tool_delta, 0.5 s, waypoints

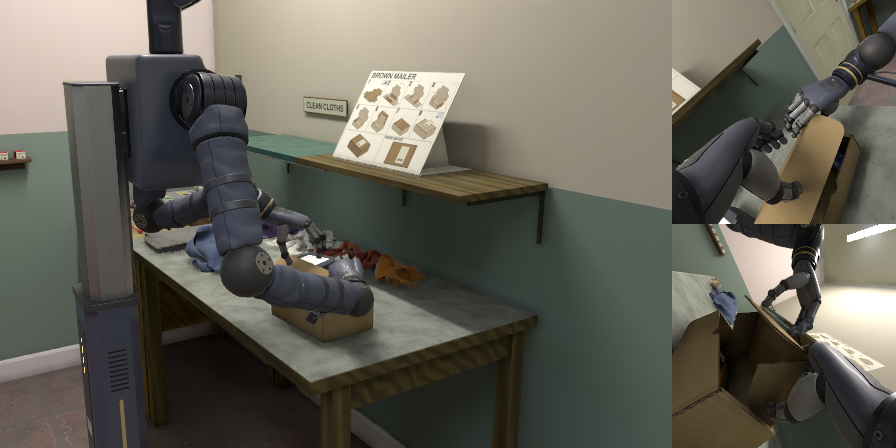R 26 534 1551, 19 57 80, -41 -70 59, 58, tips 15 13 125, 21 85 126, 4 87 125, -12 87 122, -27 85 110. L -78 472 1592, 25 97 0, -97 25 2, 60, tips 15 -9 124, 21 -84 125, 4 -84 125, -13 -85 121, -28 -87 109. Base. Camera 651, 0 24 97, 100 0 0

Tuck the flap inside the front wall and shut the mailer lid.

R500500500499500500496t500499499i500496499m500493500r500489500l499493499 L502500500500500500501t500501500i499500500m500499500r500499500l500499500 B500500500
